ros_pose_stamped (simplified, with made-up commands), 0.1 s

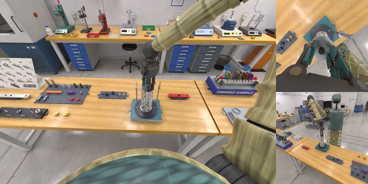R 616 -222 304, -1 0 -100, -96 -27 1, 40. Base. Head -15 46. Camera 128 -22 781, 67 -18 -72, -26 -97 0
pose: {position: {x: 0.6164, y: -0.2217, z: 0.3035}, orientation: {x: 0.797, y: -0.604, z: -0.004, w: 0.000}}
gripper: {position: 0.0404}
base: {forward: 0.0000, left: 0.0000, turn_left: 0.000}
head: {pan: -0.264, tilt: 0.805}

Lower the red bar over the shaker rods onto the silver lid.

pose: {position: {x: 0.6167, y: -0.2215, z: 0.3069}, orientation: {x: 0.797, y: -0.604, z: -0.004, w: 0.000}}
